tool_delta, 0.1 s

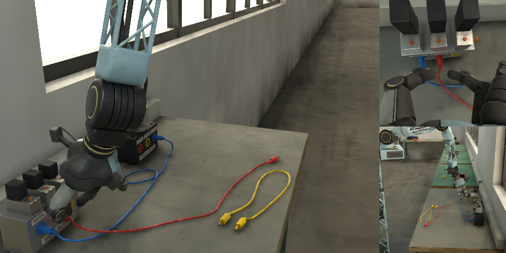R -239 442 733, -41 87 26, 48 -4 88, 21, tips 0 -24 158, 30 125 157, 0 20 160, -30 124 157. Camera 514, 0 34 94, 100 0 0

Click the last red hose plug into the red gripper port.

R495521483491503514499t500501500i500500500m500501500r500501500
